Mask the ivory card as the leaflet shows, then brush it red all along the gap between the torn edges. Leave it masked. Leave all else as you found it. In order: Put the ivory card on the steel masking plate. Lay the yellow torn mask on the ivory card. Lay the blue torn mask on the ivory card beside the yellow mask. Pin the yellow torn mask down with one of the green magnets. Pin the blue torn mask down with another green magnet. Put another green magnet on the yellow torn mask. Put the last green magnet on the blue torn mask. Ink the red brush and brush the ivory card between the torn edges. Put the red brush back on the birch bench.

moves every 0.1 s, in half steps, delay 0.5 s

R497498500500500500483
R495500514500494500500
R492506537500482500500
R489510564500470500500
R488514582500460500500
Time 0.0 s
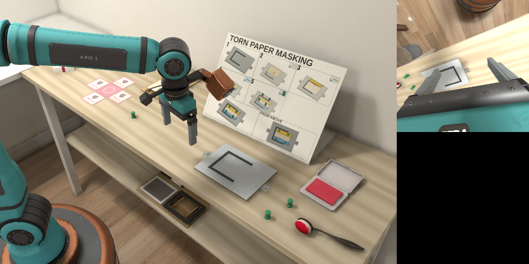C538 R485664460500600500437500577110

R485516591500456500500
R485518594501454499500
R485518594501454499500
R485516594503454500500
R485516594501456501500
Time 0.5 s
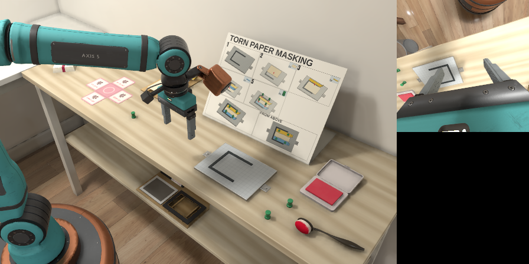C538 R484666469500600500426500567093

R487518595501456501500
R487518595500456500500
R488516594501454499500
R487516592503454500500
R487516592503454500500
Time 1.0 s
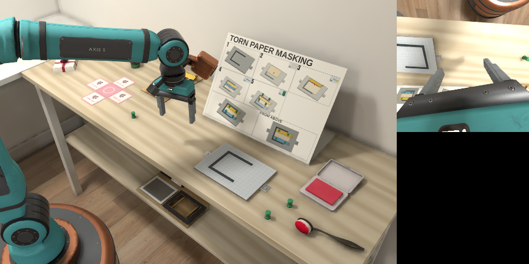C538 R481669487500600500409500540093

R485518594501456501500
R485518594500456500500
R485518594500456500500
R487516592501454501500
R487516592501454501500
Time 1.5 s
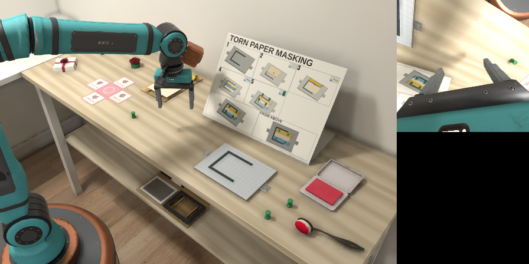C538 R479674508500600500400500507093

R487518592501456501500
R484518592503456500500
R487518592503456500500
R487516592501454499500
R487518592500456500500
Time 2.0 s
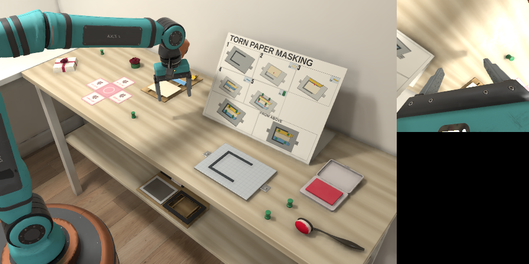C538 R476678529500600499404500472093

R486516584500460500500
R490512568501468501500
R493506545501478501500
hold
R497498506
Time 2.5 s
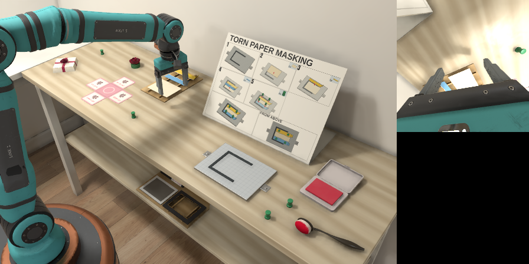C538 R474682549500600500419500441093

hold
hold
hold
hold
hold
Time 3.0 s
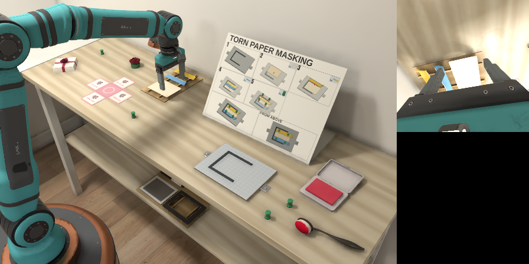C538 R472685561500600500432500427093

R499498499
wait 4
R499496499
R498494496
hold
hold
R499498499
hold
hold
R499512499
R500532497
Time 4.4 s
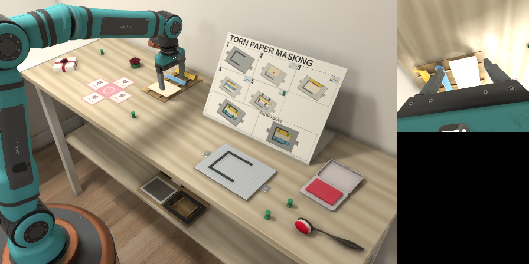C538 R472684561500600500432500427093

R501546499
R501544499
R500536497
R500528497
R499518499
hold
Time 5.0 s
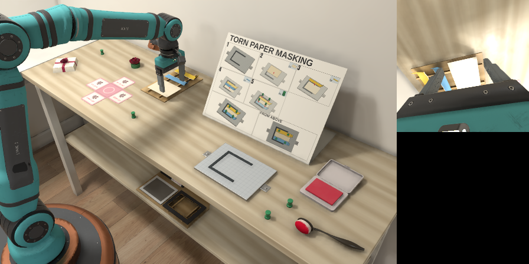C538 R472689561500600500432500427093

hold
R499498499500500500487
hold
hold
hold
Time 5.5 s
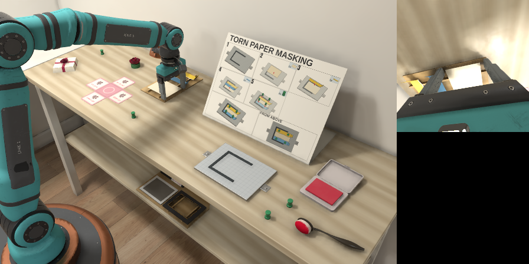C538 R472695561500600500432500427093

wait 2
R508484474
R519472449
R531470413499500499500
R538482390
R542494377
R545496372
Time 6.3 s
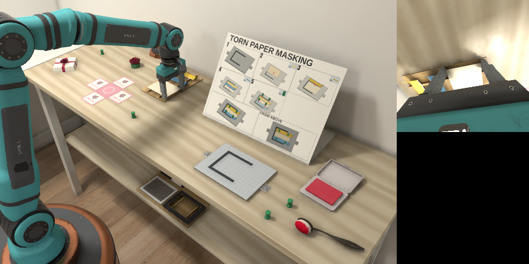C538 R472695561500600500432500427081

R545498372
R548496372497500500500
R551498374
R555496378
R559496380497500497500
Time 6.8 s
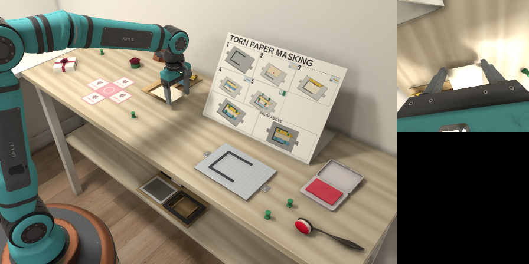C538 R480692541500600500432500427081

R562496380
R565496380496500499500
R568496382
R571496385
R571498385
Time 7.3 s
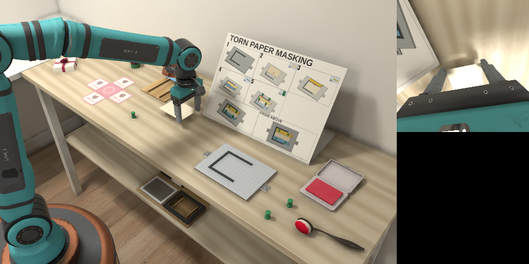C538 R491692513499600499432499427081

R572496387
R574496388496500499500
R575496389
R577498391
R580496391
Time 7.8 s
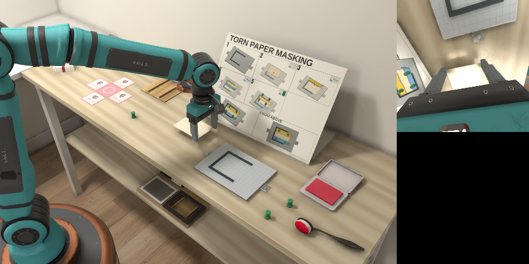C538 R505691487500600498432498427081

R577496394
R569496408496500499500
R553496427
R532496455
R514496477
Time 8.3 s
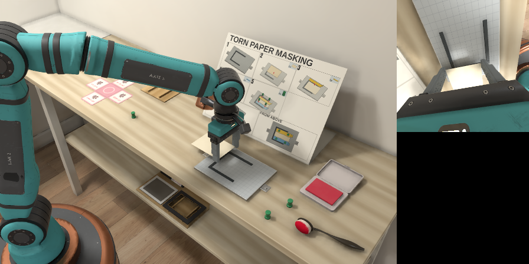C538 R520691465500600497432498427081

hold
R499498501
hold
hold
hold
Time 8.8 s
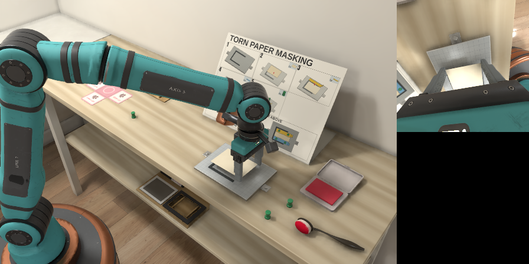C538 R534691446500600495432497427081

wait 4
R497496503
hold
hold
hold
R499508501501498499500
R497518503
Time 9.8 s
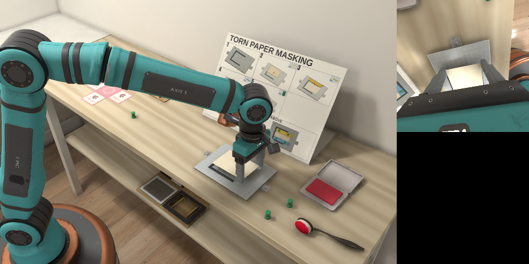C538 R534691446500600495432496427081

R497522503
R497518503
R499508504
R497502506
hold
hold
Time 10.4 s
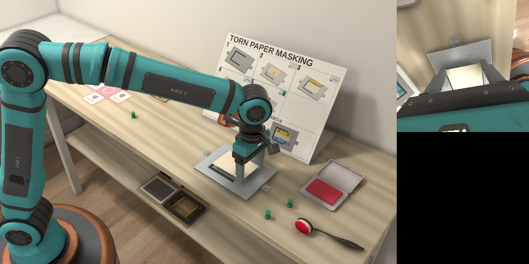C538 R534692446501600495433497426081

hold
R497498503500500500507
hold
hold
hold
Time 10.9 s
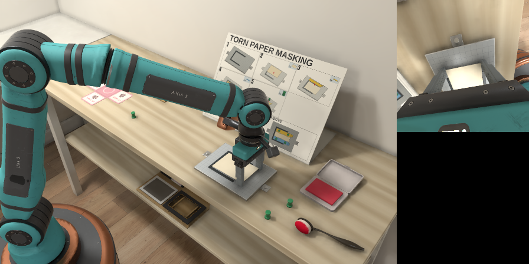C538 R534695447501600495433497426081

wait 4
R489472517500500500460
R478450540500500500460
R462438574501500499461
R450446599
R443456617
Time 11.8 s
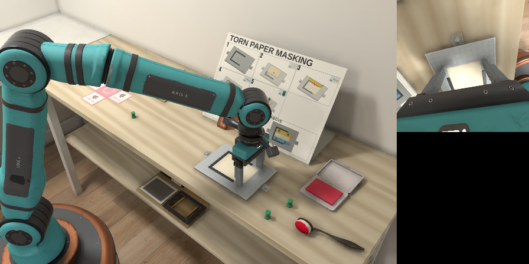C538 R534695447501600495433497426088

R441460623503500500500
R439460624504500498500
R439460624
R439462624504500498500
R441466626
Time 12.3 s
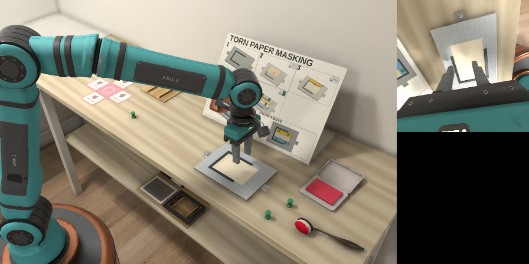C538 R527685463501600496433498426042

R444468626
R445468630504500498500
R448472630506500500500
R449476631
R451480633
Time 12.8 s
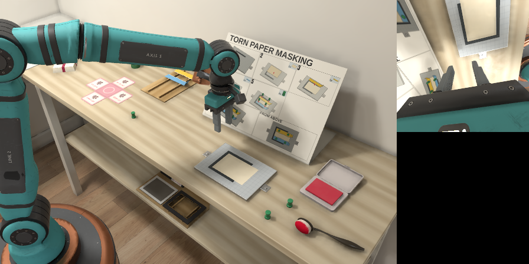C538 R516678488502600497433499426042

R454486635503500500500
R458492637504500498500
R464498637
R468506638506500500500
R473514638
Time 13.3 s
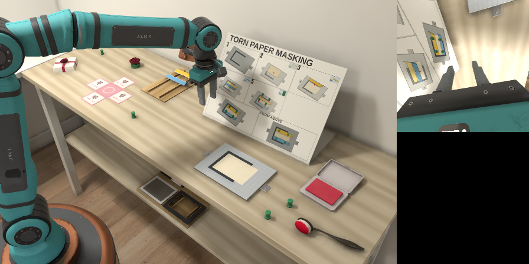C538 R503672519502600499433501426042

R479522638
R486530636504500498500
R490538635
R495542630
R497542616503500500500
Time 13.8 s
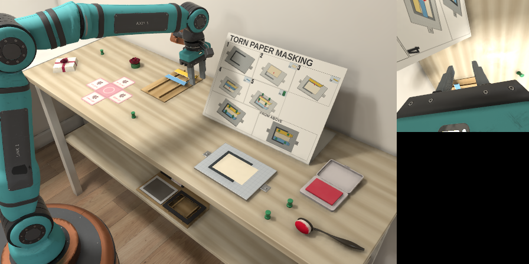C538 R496672546503600501432503426042

R501536595
R501522557503500500500
hold
hold
hold
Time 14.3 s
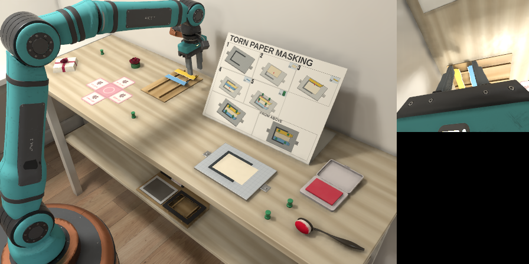C538 R494681578504600502432504426042

hold
hold
hold
hold
hold
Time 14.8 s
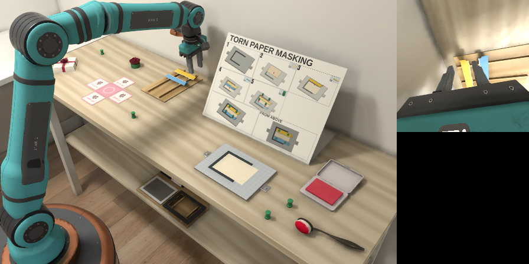C538 R494683585505599509434510425042

R499502501489496500500
R499508501490486499500
R499526499493482499500
R500540497497486497500
R501546496499492499500
R501542499
R501526499
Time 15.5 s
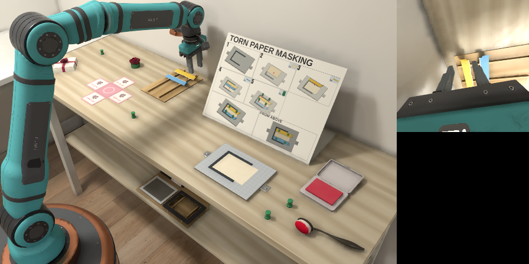C538 R494684586505599509436510424042

hold
hold
hold
R499498499500500500474
hold
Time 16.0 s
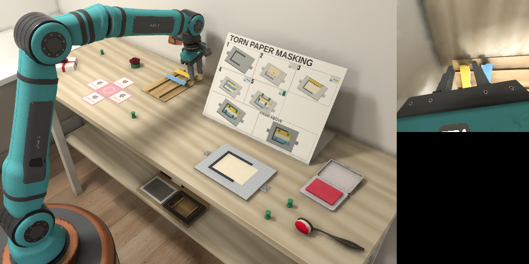C538 R494693586506600507443509418042

hold
hold
hold
hold
hold
R500498497
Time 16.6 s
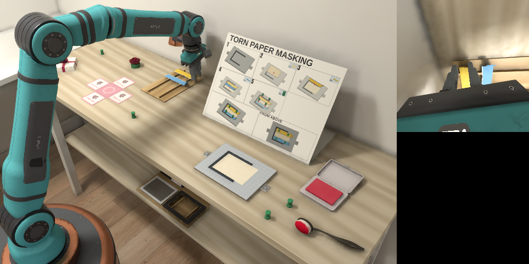C538 R494694586506600507443509418017

R501498496
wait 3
R492476476
R486456451
R477438417
R471438397500500497500
R472444385
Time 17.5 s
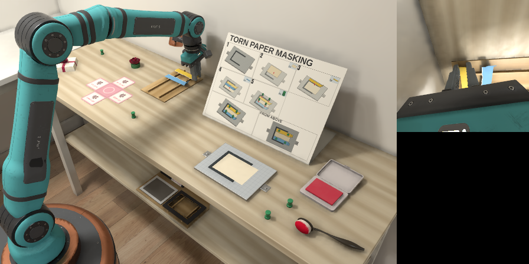C538 R494694586506600507443509418017

R476450377
R487456374
R497464370497500500500
R510472368
R520480369
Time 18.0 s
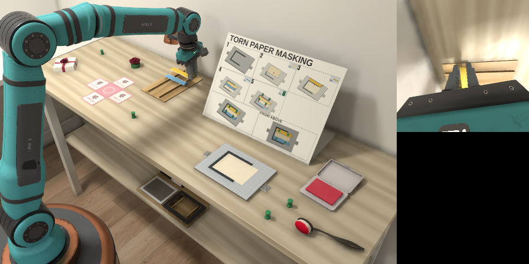C538 R490683569507600507443509418017

R531486369497500497500
R538490370
R544496373
R549500376
R555506378
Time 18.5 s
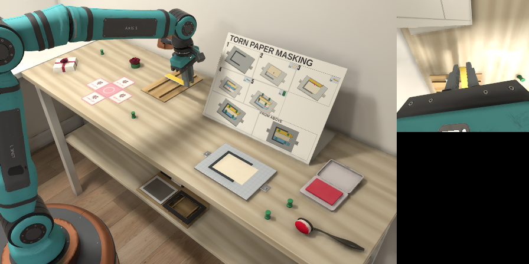C538 R490676541507600506443509418017

R561510378497500497500
R565514382
R568516385
R571518388496500499500
R572520389
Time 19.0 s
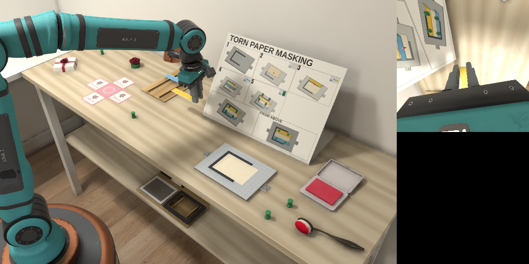C538 R499675513508600506443509418017

R574524391
R577526394497502497500
R580526393
R578526395497500497500
R578524395497500497500
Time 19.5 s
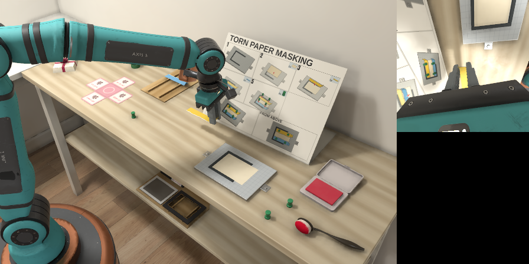C538 R512679490509600505444509418017

R575526398
R566528411
R552530431
R530522460
hold
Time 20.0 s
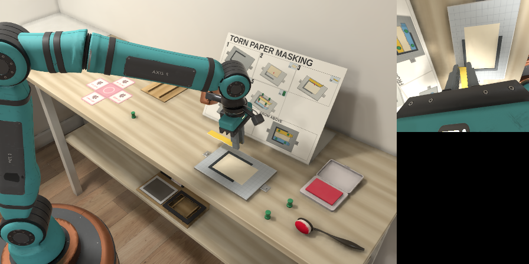C538 R529685467509599504443508418017

R500500497499500499500
hold
hold
hold
hold
